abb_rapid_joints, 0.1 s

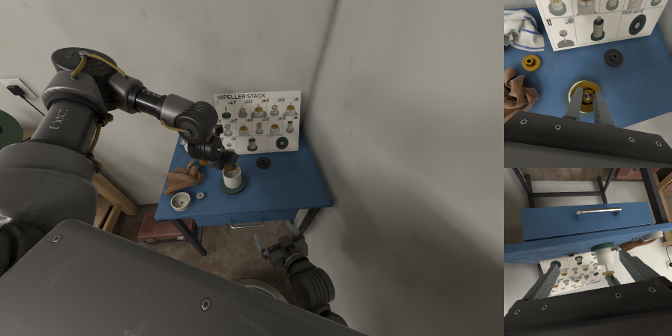R joints -24 -1 -32 130 -5 -49 -13, 346 19 870, 67 57 -47, -65 76 0, 110. L joints 100 38 -116 128 -66 -38 -7, 524 246 959, 54 -3 -84, -5 -100 0, 21. Torso joints 766. Base. Head 18 50. Camera 123 24 1457, 61 20 -77, 31 -95 0
T_ROB_R: MoveAbsJ [-24.4,-0.5,-31.9,130.0,-5.1,-48.8,-12.6], vmax, fine, tool0;
T_ROB_R: g_MoveTo 110.0;
T_ROB_L: MoveAbsJ [100.4,38.3,-115.8,127.8,-65.7,-37.7,-7.5], vmax, fine, tool0;
T_ROB_L: g_MoveTo 20.6;
Set_torso [765.7];
Set_base [0.0,0.0,0.0];
Set_head [17.9,50.1];

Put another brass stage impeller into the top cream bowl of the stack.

T_ROB_L: MoveAbsJ [99.6,38.3,-115.8,127.5,-65.2,-38.5,-8.1], vmax, fine, tool0;
T_ROB_L: g_MoveTo 15.0;
Set_base [0.1,0.0,0.0];
